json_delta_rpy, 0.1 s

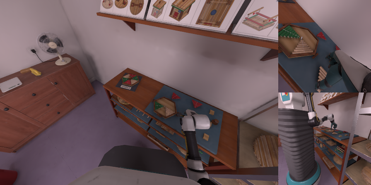R 414 -302 891, 0 0 -100, 97 -24 0, 62, tips 15 -5 124, 15 100 125, 6 44 74, -10 40 66, -21 39 60. Base. Camera 67 5 1559, 65 8 -75, 12 -99 0

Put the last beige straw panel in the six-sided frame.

{"arm": {"position": {"x": -7.5, "y": -8.8, "z": 0.6}, "rotation": {"roll": -0.1, "pitch": 0.0, "yaw": -3.7}, "grip": 0.64}}
